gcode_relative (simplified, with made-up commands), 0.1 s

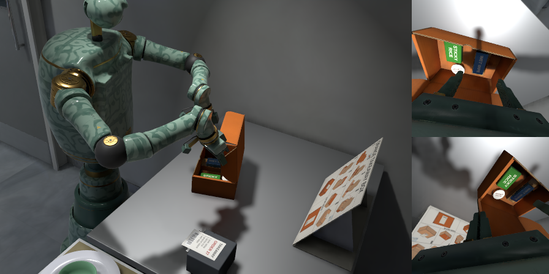R 564 -182 195, 38 28 -88, -68 73 -6, 3. L 494 19 143, 30 1 -95, -2 100 0, 76. Base. Camera 675 -1262 980, -13 83 -54, 98 20 6

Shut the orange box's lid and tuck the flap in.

T1 G91 G1 X0.0 Y0.0 Z0.0 A0.0 B0.0 C0.0 S4.0
T2 G91 G1 X0.5 Y-0.6 Z-15.2
